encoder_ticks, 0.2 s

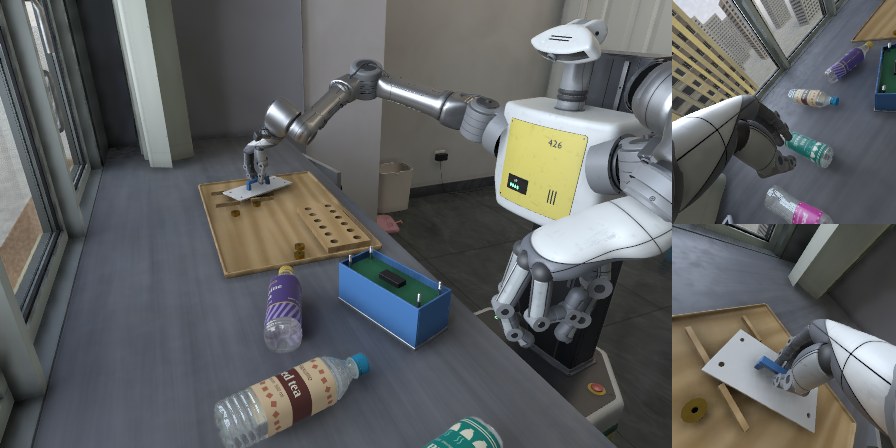R joints 87 82 -97 98 66 -82 110, 666 -552 51, 1 1 -100, 33 -95 0, 10, tips 17 38 135, 26 65 136, 7 65 135, -11 43 71. L joints 86 77 -59 70 106 -76 -15, 721 483 233, 0 0 -100, -87 50 0, 24, tips 15 -31 134, 26 -70 135, 7 -71 136, -11 -43 71. Torso joints 481. Base. Camera 1076 702 521, -43 -79 -43, -88 48 0
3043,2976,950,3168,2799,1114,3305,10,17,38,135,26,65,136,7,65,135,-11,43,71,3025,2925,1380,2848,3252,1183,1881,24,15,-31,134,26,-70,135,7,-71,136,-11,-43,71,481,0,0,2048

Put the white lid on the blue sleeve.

3043,2976,950,3168,2799,1114,3305,0,19,58,127,24,56,132,6,56,130,-11,43,68,3026,2925,1380,2848,3252,1183,1881,23,15,-31,134,26,-70,135,7,-70,136,-11,-43,71,481,0,0,2048
